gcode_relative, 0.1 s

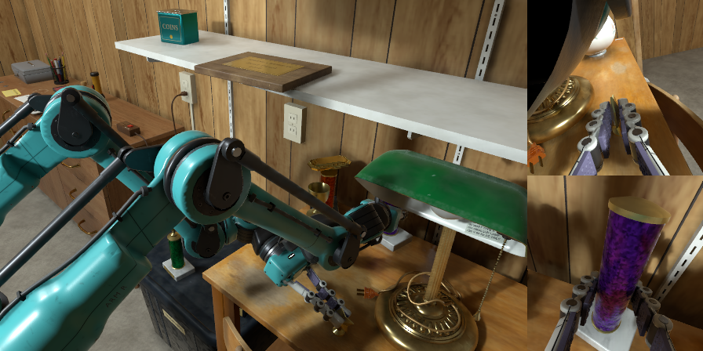R 893 -252 94, 91 17 -37, 18 -98 -1, 42. L 541 -329 59, 1 -93 -36, -100 -1 0, 11. Camera 63 -593 658, 63 60 -49, 69 -72 0

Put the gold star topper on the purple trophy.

T1 G91 G1 X0.0 Y0.0 Z0.0 A0.0 B0.0 C0.0 S27.6
T2 G91 G1 X-0.4 Y-0.6 Z0.5 A0.0 B0.0 C0.0 S0.8
